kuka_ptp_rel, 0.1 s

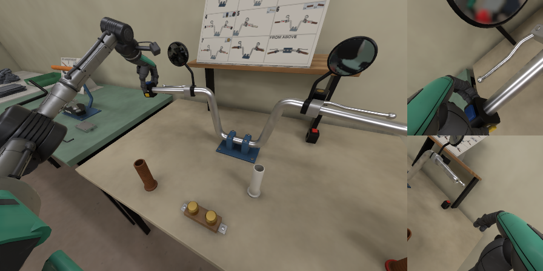R joints 91 128 -82 128 -45 30 135, 402 -416 216, 43 17 -89, 83 32 46, 93, tips 15 -7 125, 24 100 125, 6 101 125, -10 40 66, -21 39 60. L joints 90 63 -50 74 55 -85 7, 608 518 268, -5 23 -97, -99 -17 1, 44, tips 15 -16 124, 24 -75 125, 7 -75 125, -10 -43 56, -22 -42 51. Torso joints 193. Base. Head 26 29. Camera 165 40 471, 69 38 -62, 43 -90 -8

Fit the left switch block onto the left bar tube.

L: PTP_REL {A1 -0.58, A2 -0.06, A3 1.03, A4 -0.18, A5 1.98, A6 0.35, A7 1.12}
L: GRIP(29.1)
L: SET_thumb({thumb_x -0.1, thumb_y 4.0, thumb_z 2.0})
L: SET_index({index_x 0.4, index_y -1.5, index_z 0.5})
L: SET_middle({middle_x 0.4, middle_y -2.0, middle_z 1.0})
